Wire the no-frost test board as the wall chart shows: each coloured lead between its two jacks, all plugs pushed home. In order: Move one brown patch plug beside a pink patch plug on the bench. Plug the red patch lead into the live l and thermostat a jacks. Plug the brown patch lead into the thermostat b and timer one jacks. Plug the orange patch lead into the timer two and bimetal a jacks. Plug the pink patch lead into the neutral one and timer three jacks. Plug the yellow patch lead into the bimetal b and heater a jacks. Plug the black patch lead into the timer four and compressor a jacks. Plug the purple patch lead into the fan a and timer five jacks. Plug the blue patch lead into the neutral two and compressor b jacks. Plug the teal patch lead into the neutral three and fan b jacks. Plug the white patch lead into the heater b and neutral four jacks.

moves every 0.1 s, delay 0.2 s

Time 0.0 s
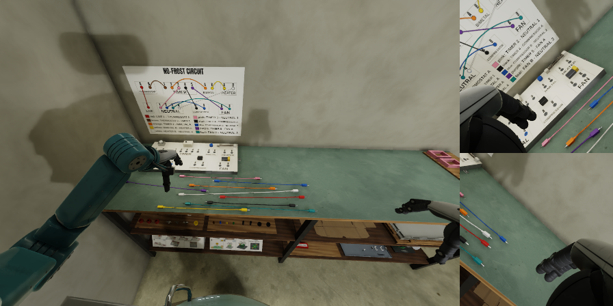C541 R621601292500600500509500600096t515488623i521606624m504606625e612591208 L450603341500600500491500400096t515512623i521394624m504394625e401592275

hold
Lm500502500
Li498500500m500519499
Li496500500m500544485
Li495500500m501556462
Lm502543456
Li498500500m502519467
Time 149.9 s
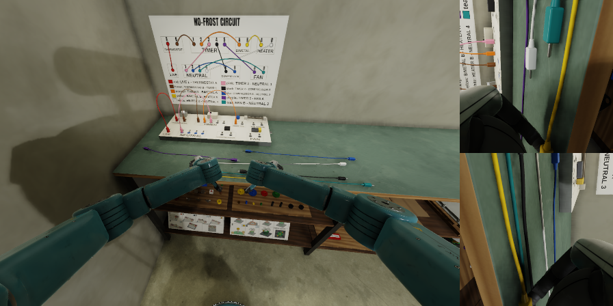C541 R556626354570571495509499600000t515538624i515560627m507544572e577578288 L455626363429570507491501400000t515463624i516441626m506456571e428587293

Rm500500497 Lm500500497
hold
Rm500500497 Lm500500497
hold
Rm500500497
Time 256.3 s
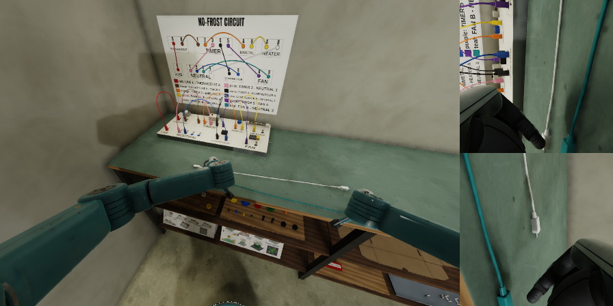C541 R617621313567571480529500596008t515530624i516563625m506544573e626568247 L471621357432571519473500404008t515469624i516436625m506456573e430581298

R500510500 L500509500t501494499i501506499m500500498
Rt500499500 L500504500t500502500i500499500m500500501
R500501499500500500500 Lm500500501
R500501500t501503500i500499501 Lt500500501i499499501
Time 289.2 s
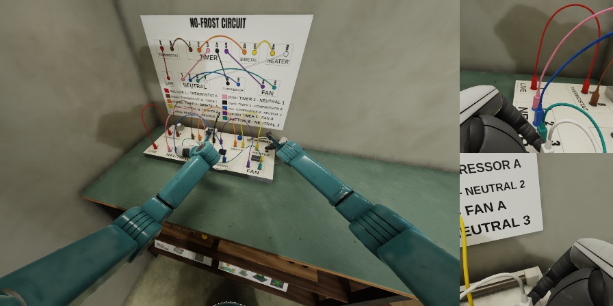C541 R547613393454569556577499564000t515536625i516559626m507545564e581582284 L455614384499568573600501500001t516463625i516441626m507455564e444594288

Rt502519493i503481492m499500500 L501502500t501481493i503520492m500501500
R500503500500500500500t503529487i505472486 L501503500500500501500t503471487i505529486
R500504500501500500500t504532485i506469484 L501504500t503468485i506531484
R499505500m500500499 L501505501m500499499
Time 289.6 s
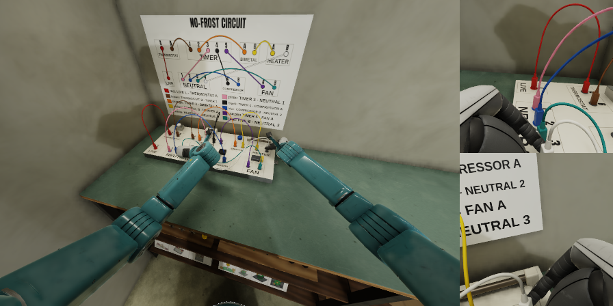C541 R547614392454569556577499564000t516537625i516558626m507545563e581582283 L455614384499568573600501500000t515463624i516442626m507455563e444594288

R500506500i506469484 L501507501
R500508500 L500509501i506532483
R500511500 L500510500
R499511500 L500511500
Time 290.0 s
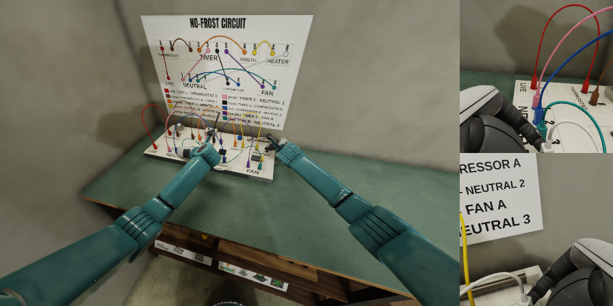C541 R547614393454568557577498564000t516538624i516558626m506545563e581583283 L456615384499568574600502500000t515462624i516442626m507455563e444594288

R500514500 L500514501
R500517501 L500517501
R500517501 L500518501
R499513501 L500514501498500500500
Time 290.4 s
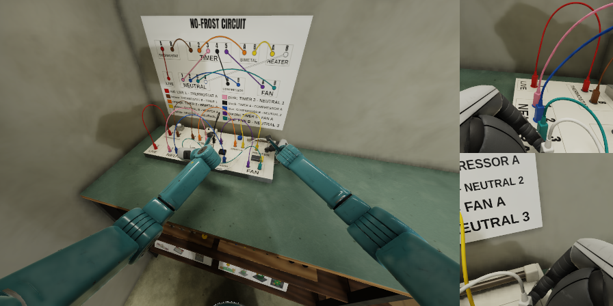C541 R547616393454567558577498564000t516538624i516558625m506545563e580584283 L456616385499567574600502500000t516462624i516442626m507455563e445595288

hold
hold
R500506501499500500500 L500507501499500500500
R500501501500500500500t501524490i505476489 L500502501500500500500t501477490i504525489
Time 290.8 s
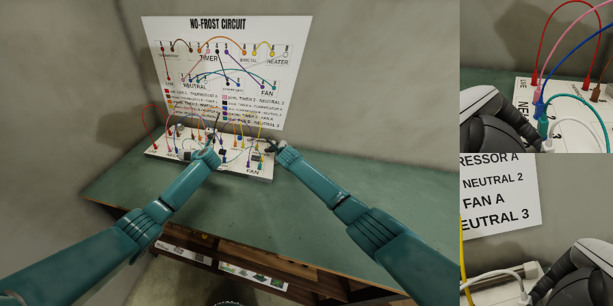C541 R547617393454567558577497564000t517538624i516558625m506545563e579584283 L456618385498567575600503500000t517462624i516442626m507455563e445595288

R500501501t500508497i501491497 L500501501t500492497i501509497
Rt501500500i500501500 Lt501500500i500499500
Rt501499500i500501500 Lt500501500i499499500
Rt501499500i500502500 Lt501502500i500499500
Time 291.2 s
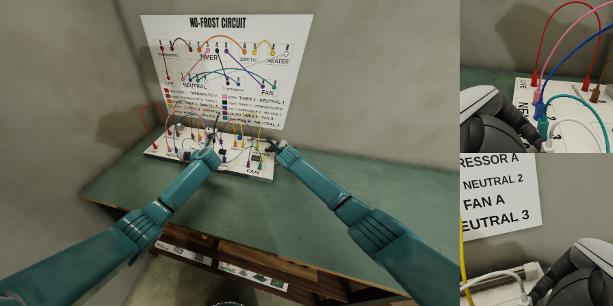C541 R547616392454567558577497564000t517537625i516558626m506545563e580585282 L456617384498566575600503500000t517463624i516441626m507455563e444595287

Rt500498500i500502500 Lt500502500i500498500
R500500500t499494500i499505500m500500502 Lt500506500i500495499m500500502
Rt498490499i499508499 Lt498509500i499492499m500499504
Rt498493500i499505500m500499507 Lt498507500i499495499m500501505
